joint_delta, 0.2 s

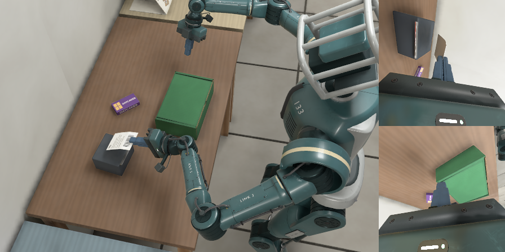R joints 72 48 -66 65 92 -84 -57, 580 -329 966, 11 32 -94, -94 34 1, 0. L joints 64 35 -89 97 -10 -60 3, 635 130 963, 96 -4 -28, 28 -1 96, 0. Torso joints 427. Base. Camera 168 845 2222, 19 -54 -82, -96 -29 -3

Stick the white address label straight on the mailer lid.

R499500500499500501499500 L480448491519448420517501 B500500500
